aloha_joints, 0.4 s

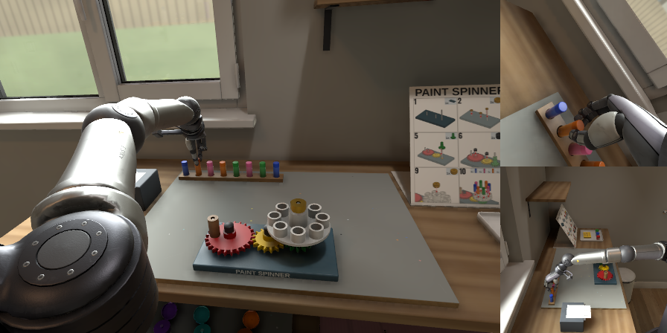R joints 103 -3 -56 43 -111 43 158, 702 -321 74, 0 -1 -100, 96 -29 0, 12, tips 12 26 105, 20 51 105, 5 51 105, -8 35 51. Torso joints 695. Base. Camera -146 -245 435, 87 -25 -43, -30 -95 -6
[1.794, -0.053, -0.979, 0.745, -1.929, 0.751, 2.755, 0.15, 0.012, 0.026, 0.105, 0.020, 0.051, 0.105, 0.005, 0.051, 0.105, -0.008, 0.035, 0.051, 0.695, 0.000, 0.000, 0.000]

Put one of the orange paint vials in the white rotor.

[2.109, -0.201, -0.896, 1.283, -1.836, 0.725, 2.414, 0.00, 0.012, 0.032, 0.104, 0.019, 0.046, 0.104, 0.005, 0.050, 0.104, -0.008, 0.035, 0.051, 0.694, 0.000, 0.000, 0.000]
